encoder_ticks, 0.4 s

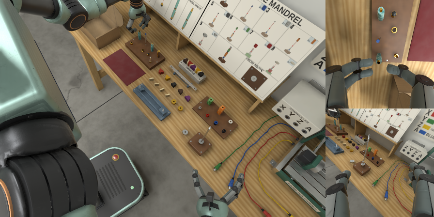R joints -41 58 102 -14 25 119, 409 -351 194, 75 55 -36, 66 -65 38, 126, tips 0 -75 146, 12 74 147, -12 74 147. L joints 33 21 50 18 -84 -5, 559 436 92, 0 0 -100, -99 -15 0, 26, tips 0 22 129, 12 -21 131, -12 -21 131. Torso joints 931. Base. Camera 170 -336 927, 27 35 -90, 84 -54 4
1580,2707,3208,1886,2327,3400,126,0,-75,146,12,74,147,-12,74,147,2420,2292,2613,2256,1087,1987,26,0,22,129,12,-21,131,-12,-21,131,931,0,0,2048

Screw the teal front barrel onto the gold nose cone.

1581,2706,3208,1885,2328,3402,126,0,-75,146,12,74,147,-12,74,147,2430,2289,2591,2249,1101,1983,26,0,22,129,12,-21,131,-12,-21,131,931,0,0,2048
